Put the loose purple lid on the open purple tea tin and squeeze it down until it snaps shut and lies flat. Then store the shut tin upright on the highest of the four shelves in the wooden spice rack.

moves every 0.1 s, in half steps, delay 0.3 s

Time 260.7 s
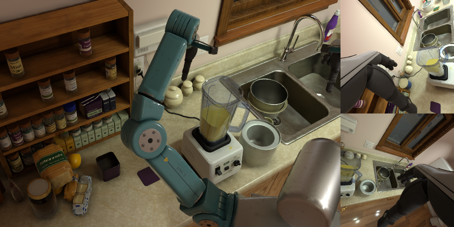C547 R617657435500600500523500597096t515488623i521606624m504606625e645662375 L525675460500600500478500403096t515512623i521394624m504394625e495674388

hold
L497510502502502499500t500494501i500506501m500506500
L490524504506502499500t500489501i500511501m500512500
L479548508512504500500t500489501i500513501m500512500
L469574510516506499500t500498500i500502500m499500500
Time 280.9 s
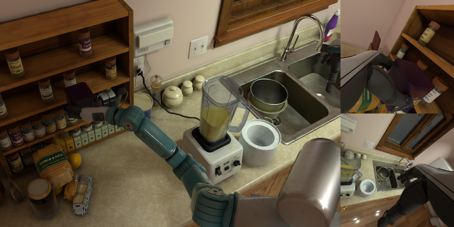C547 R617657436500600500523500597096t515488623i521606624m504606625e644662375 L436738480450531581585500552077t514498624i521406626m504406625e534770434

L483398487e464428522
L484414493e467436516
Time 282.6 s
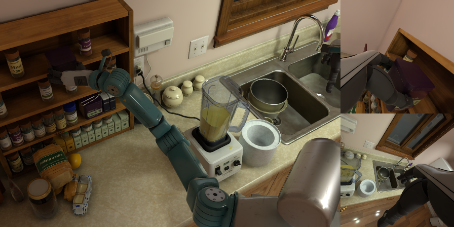C547 R617657436500600500523500597096t515488623i521606624m504606625e645661375 L422707490450530581585499552077t514498624i521406626m504406625e516742441

L466504552
L474508537
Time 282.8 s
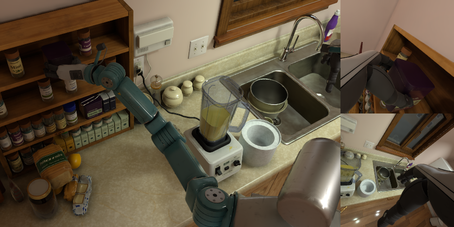C547 R617657436500600500523500597096t515488623i521606624m504606625e645661375 L418707497450530581585499552077t514498624i521406626m504406625e512736440

L487512520
L497514507
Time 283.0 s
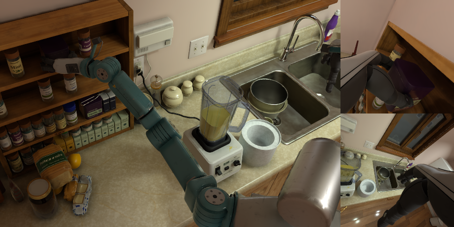C547 R617657436500600500523500597096t515488623i521606624m504606625e645661375 L414707504450530581585499552077t514498624i521406626m504406625e507729438

Li500522501
L502502499
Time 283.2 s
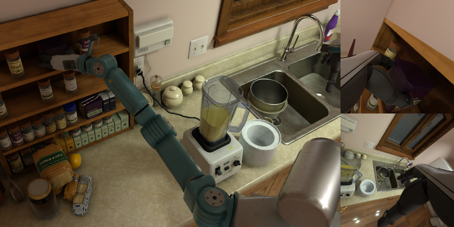C547 R617657436500600500523500597096t515488623i521606624m504606625e645661375 L411709507450530581585499552077t514498624i521406626m504406625e505726436

hold
hold
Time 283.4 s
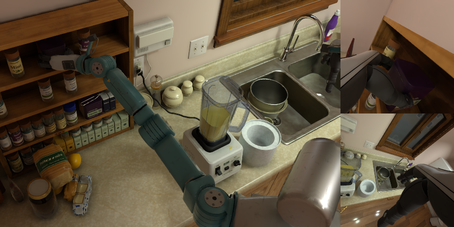C547 R617657436500600500523500597096t515488623i521606624m504606625e645661375 L411710507450530582585500552077t515498624i521406626m504406625e505727436

Lt502470498i499517501m500510500
Lt500490501i500506501m500504500
